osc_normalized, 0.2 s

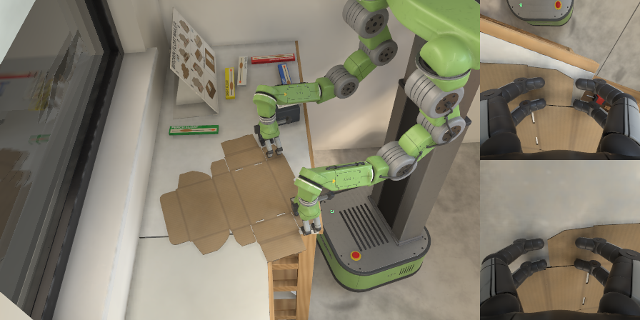R 442 -139 -1, 0 9 -100, -1 100 9, 42, tips 18 -29 130, 18 29 130, -18 29 130, -18 -29 130. L 440 203 0, 0 -10 -100, -1 100 -10, 42, tips 18 29 130, 18 -29 131, -18 -29 131, -18 29 130. Base. Camera 787 946 1302, -13 -63 -76, -95 29 -8

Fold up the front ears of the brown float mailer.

[0.003, -0.003, -0.003, 0.000, 0.000, 0.000, 0.33, 0.000, 0.000, 0.000, 0.000, 0.000, 0.000, 0.000, 0.000, 0.000, 0.000, 0.000, 0.000, 0.001, -0.001, -0.003, 0.003, -0.003, 0.001, 0.34, 0.000, 0.000, 0.000, 0.000, 0.000, 0.000, 0.000, 0.000, 0.000, 0.000, 0.000, 0.000, 0.000, 0.000, 0.000]
